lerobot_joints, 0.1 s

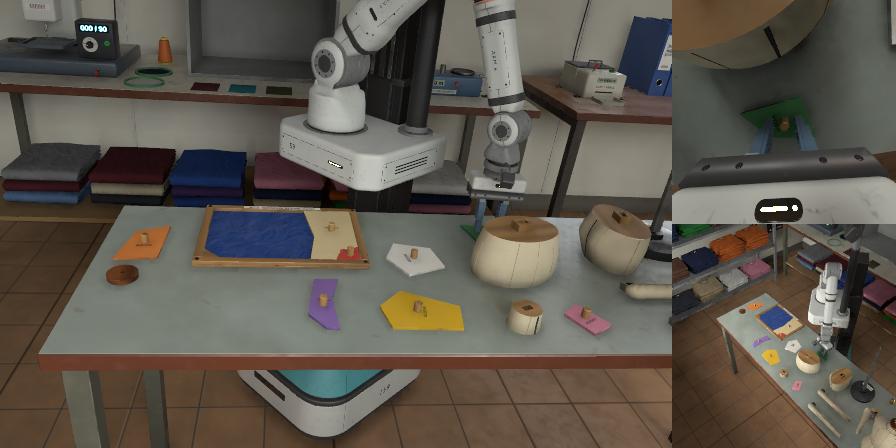R joints -94 40 120 -1 21 51, 28 448 763, 0 0 -100, 68 -73 1, 30. Torso joints 467. Base. Camera 1059 948 1294, -66 -60 -45, -70 71 7
{"j1.pos": -94.1, "j2.pos": 39.8, "j3.pos": 119.7, "j4.pos": -0.5, "j5.pos": 20.7, "j6.pos": 51.5, "grip.pos": 27, "t1.pos": 466.9, "forward.pos": 0.0, "left.pos": 0.0, "turn_left.pos": 0.0}

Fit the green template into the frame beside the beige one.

{"j1.pos": -94.1, "j2.pos": 39.9, "j3.pos": 119.6, "j4.pos": -0.5, "j5.pos": 20.7, "j6.pos": 51.5, "grip.pos": 0, "t1.pos": 466.8, "forward.pos": 0.0, "left.pos": 0.0, "turn_left.pos": 0.0}
